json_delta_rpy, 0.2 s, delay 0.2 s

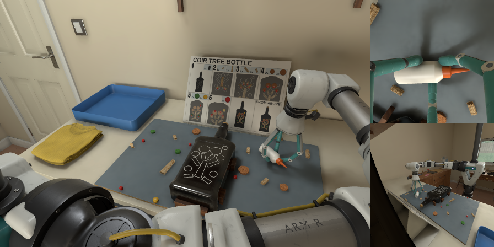R 646 -326 29, 12 13 -98, -96 -22 -14, 35, tips 0 -24 199, 17 8 199, -25 15 199. Camera 5 -362 576, 71 44 -55, 48 -87 -7

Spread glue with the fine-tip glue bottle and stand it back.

{"arm": {"position": {"x": 0.7, "y": 0.2, "z": 13.0}, "rotation": {"roll": -0.2, "pitch": 0.2, "yaw": 0.0}, "grip": 0.12, "thumb": {"thumb_x": 0.0, "thumb_y": 0.4, "thumb_z": -1.0}, "index": {"index_x": -1.2, "index_y": 0.1, "index_z": -0.9}}}
